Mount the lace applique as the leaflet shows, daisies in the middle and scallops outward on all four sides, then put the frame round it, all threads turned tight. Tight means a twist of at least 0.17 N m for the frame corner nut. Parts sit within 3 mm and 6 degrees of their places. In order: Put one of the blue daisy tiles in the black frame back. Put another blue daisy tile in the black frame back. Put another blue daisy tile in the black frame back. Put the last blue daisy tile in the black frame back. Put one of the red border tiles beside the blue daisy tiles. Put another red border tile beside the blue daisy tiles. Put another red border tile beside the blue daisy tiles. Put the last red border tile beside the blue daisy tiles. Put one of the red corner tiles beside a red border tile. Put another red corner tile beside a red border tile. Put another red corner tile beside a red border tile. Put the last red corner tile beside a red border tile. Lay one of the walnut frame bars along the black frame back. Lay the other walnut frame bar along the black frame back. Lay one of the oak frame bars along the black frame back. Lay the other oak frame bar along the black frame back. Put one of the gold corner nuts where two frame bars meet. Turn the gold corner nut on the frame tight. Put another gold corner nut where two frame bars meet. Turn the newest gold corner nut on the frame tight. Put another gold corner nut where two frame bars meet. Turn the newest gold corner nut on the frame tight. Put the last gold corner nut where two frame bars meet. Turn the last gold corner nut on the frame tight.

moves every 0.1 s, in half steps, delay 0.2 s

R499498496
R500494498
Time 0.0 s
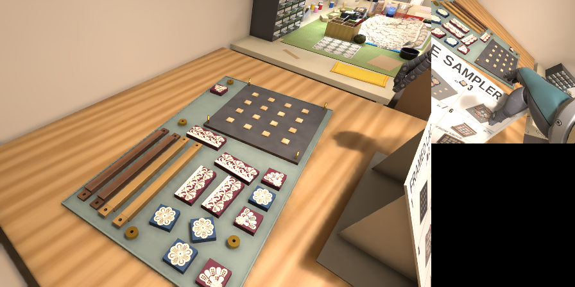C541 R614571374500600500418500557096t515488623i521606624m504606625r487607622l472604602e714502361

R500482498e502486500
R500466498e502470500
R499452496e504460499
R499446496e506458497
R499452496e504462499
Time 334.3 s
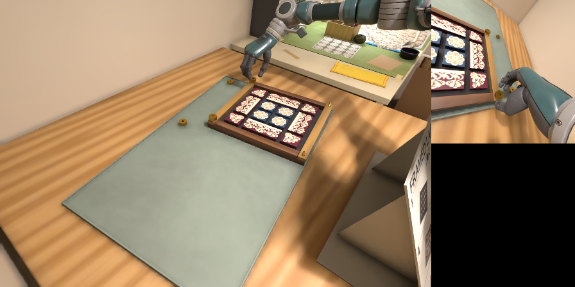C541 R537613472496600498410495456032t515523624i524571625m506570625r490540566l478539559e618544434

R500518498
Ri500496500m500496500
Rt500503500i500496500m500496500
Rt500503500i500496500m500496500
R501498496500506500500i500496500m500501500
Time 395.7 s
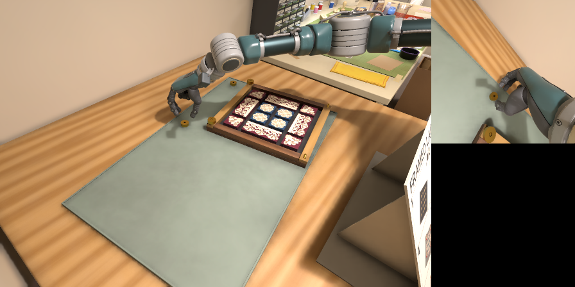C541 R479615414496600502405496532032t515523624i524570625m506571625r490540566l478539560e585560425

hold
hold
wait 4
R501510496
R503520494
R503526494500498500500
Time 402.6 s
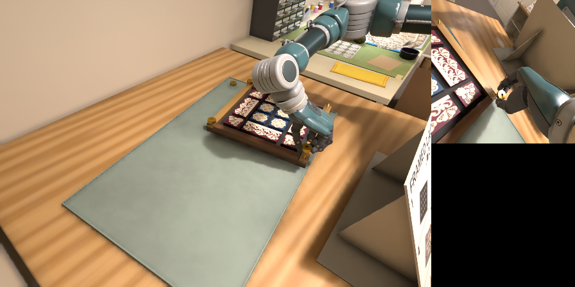C541 R559609374505600499599495490016t515529624i523560625m506562625r490543556l478542551e586548430

R507506507498500502500
R505506505498500502500
R504508501
R502510498
R502510498
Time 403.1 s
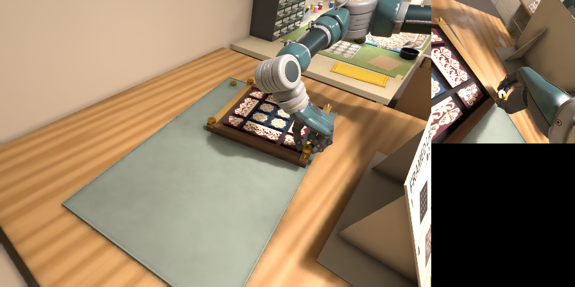C541 R560611376503600498599497490016t514529624i524559625m506562625r490543556l478542551e588549432

R502508498
R502508498
R500510498
R500510498
R502498498
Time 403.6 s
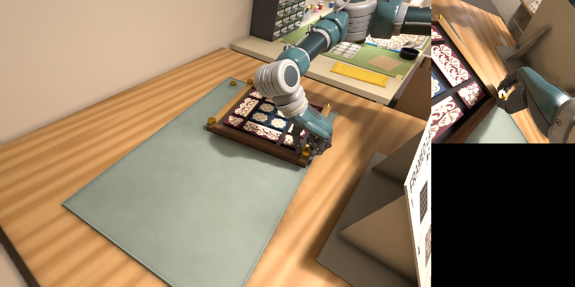C541 R560614376503600498599497490016t514529624i524559625m506561625r490543556l478542551e588550432

hold
hold
hold
hold
hold
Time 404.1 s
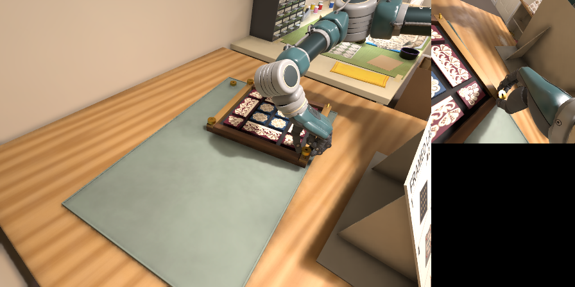C541 R560614376503600498599497490016t514529624i524559625m506561625r490543556l478542551e588550432

R499500496
R501500494
hold
R503502496
hold
R500500498
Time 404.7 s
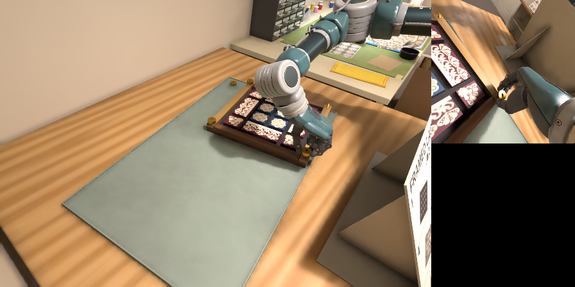C541 R560614376503600498599497490016t514529624i524559625m506561625r490543556l478542551e588550432

R500500498
hold
R500502498
hold
R502502498t502516495m500489495
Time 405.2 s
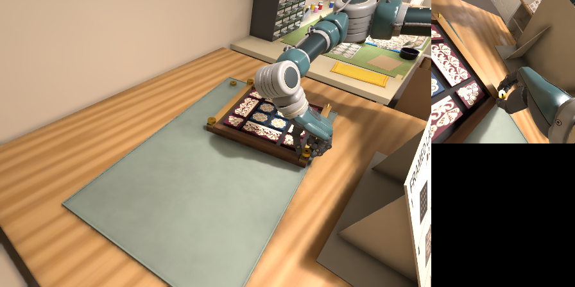C541 R560614376503600498599497490016t514530624i524559625m506562625r490543556l478542551e588550432

R502502498
hold
R500502498
hold
hold
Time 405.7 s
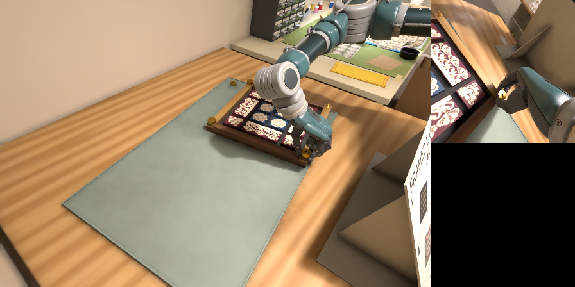C541 R560615376503600498599497490015t515530624i524559625m506561625r490543556l478542551e588551432

hold
R499500496502548498500
R497502494503598496500t501515496i499494498m500490496e543512551
R496502499502618498500
R498500500500618500500t499514496e579506576
R498498500500620500500
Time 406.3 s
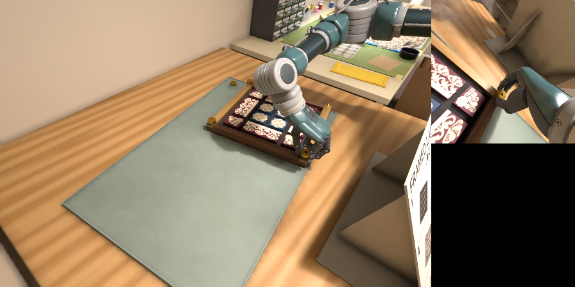C541 R560615375504600498590496457016t516530624i524560625m506562625r490543556l478542551e592552437

R498498500500618500500t498512497e592494570
R498498500500608502500
R498498500500596502500e567468546
R498500502500588502500
R498498502500578502500
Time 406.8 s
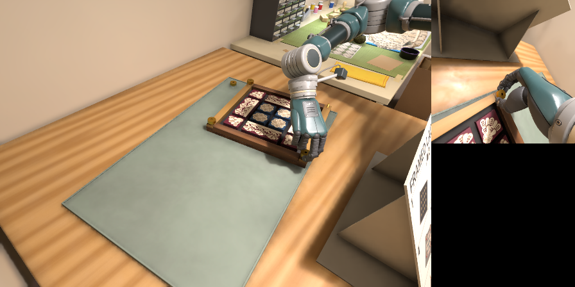C541 R560615375501600496498496400016t516530624i524560626m507562626r490543556l478542551e616550456

R500498502500570502500e534498516
R502500500500568502500e538538511
R502500500500574502500e541578503
R502500500502582500500e535600493
R502500502502580500500
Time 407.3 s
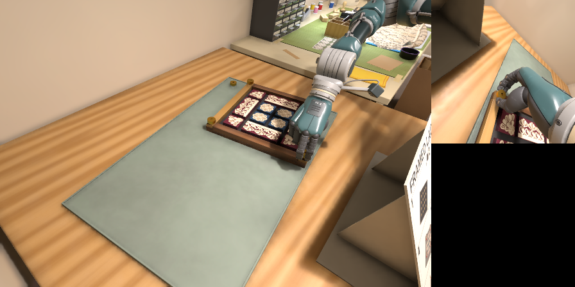C541 R560615375498600497435496424016t514530624i524560626m507562626r490543556l478542551e625555460

R500500502502554502500e506552487
hold
hold
hold
R502496502502490500500t500506498i499497499m499494498
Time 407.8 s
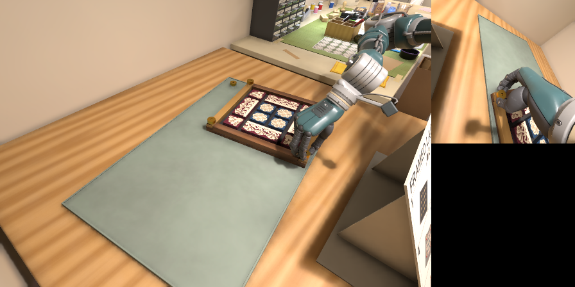C541 R560615375496600498408495461016t514530624i524560626m507563626r490543556l478542551e627567457

R503492504502478500500t499500500i500500501m500499500
R502486502500454500500t500499500i500501500m500501500
R500482502500432500500t499498500i500500499m500501499e496438517
R500482500500422500500t500498500i500500499m500501499
R498486500500422502500t500497500i499501499m500502500
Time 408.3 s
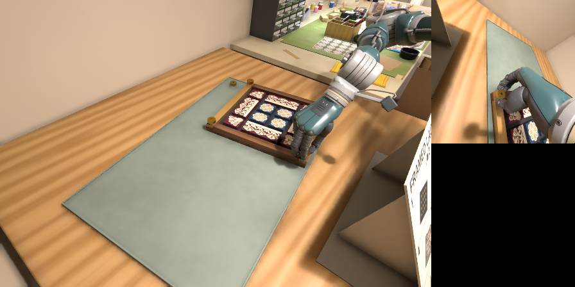C541 R560614375497600497420496440020t514529624i525563627m507565627r490543556l478542551e627560460

R498492498498422502500t500494500i500508500m500507500r500498504l501498502
R497498496498422500500t501496500i500507500m500505500r500499503l500499503
R499500496500414500500i500505500m500503499r500498507l500498506e448504475
R501498496500406500500r500499505l500499504
R499498496500398500500r500500504
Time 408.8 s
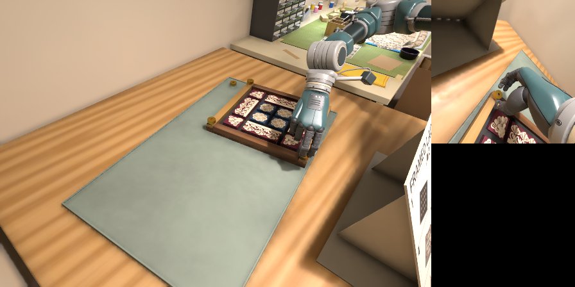C541 R560612376499600496480496402031t515524624i524570626m506570626r490542559l478541553e618555457

R499500496500390500500r500500502l501500502e413504441
R499498494500386500500r500500502
R501498494500386500500
R501500496502384500500r500500501l500500501e421486424
R501500496502386502500e428464427
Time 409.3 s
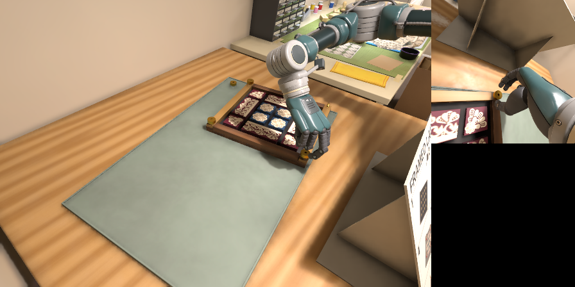C541 R559612375503600496571495429032t515523624i524571625m506571625r490541565l479539558e597556441

R499498496502418502500e451462448
R502498500502464500500
R502500502502492500500
hold
hold
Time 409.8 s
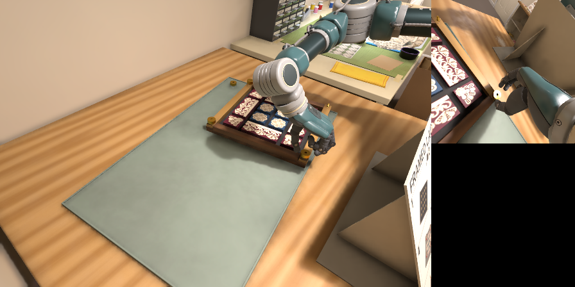C541 R560611375505600499599495490032t515523624i524571625m506571625r490541566l478539559e587551430

hold
hold
R500500498
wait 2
R500504500
R496506503
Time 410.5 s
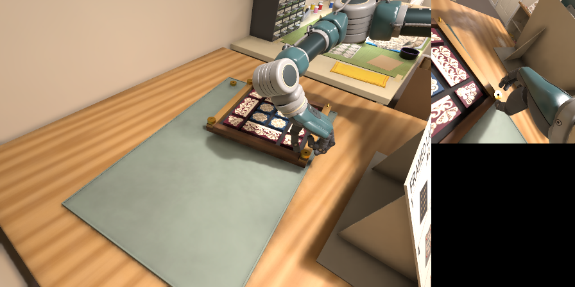C541 R559612375504600500599496490032t515523624i524571625m506571625r490541566l478539559e587551430

hold
hold
R502500498
hold
R502502498t500503500i500497500m500498500
R502510498t500505500i500495500m500495500
